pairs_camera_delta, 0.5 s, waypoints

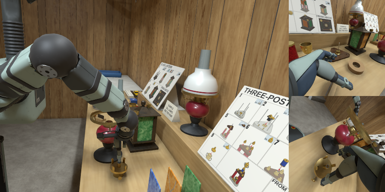R -101 223 738, -8 97 25, -23 -26 94, 81, tips 13 -10 103, 20 88 105, 6 89 105, -8 34 55. L -270 68 1237, 5 76 -64, -99 -4 -13, 81, tips 13 10 103, 18 -89 104, 3 -90 105, -11 -90 102. Base. Camera 502, 8 -97 -25

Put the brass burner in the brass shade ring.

R: position x=+1 y=+56 z=+15 rotation rx=+0.3 ry=+0.5 rz=+0.1 thumb thumb_x=+0 thumb_y=+0 thumb_z=+0 index index_x=+0 index_y=+0 index_z=+0 middle middle_x=+0 middle_y=+0 middle_z=+0 ring ring_x=+0 ring_y=+0 ring_z=-1 | L: position x=+0 y=+0 z=+0 rotation rx=+0.0 ry=+0.0 rz=-0.1 index index_x=+0 index_y=+0 index_z=+0 | base forward=+0 left=+0 turn_left=+0.0
